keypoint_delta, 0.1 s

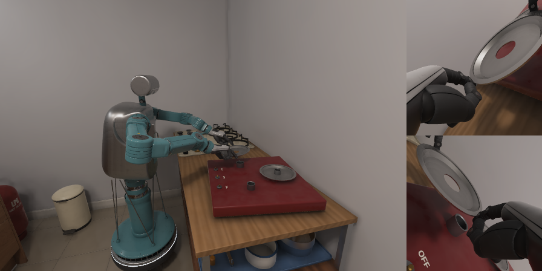R 106 425 885, 38 92 -3, 85 -34 41, 0, tips 32 78 95, 29 109 122, 5 40 64. L 112 426 1132, 34 94 -4, -90 34 27, 0, tips 33 -78 95, 29 -110 122, 5 -40 64. Base. Camera 529, -1 29 96, 100 5 0

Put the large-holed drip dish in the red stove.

R503503465501499497502499495t500500500i508507497m500500500 L514503455500500496499500493t500500500i508497498m500501500 B500500500
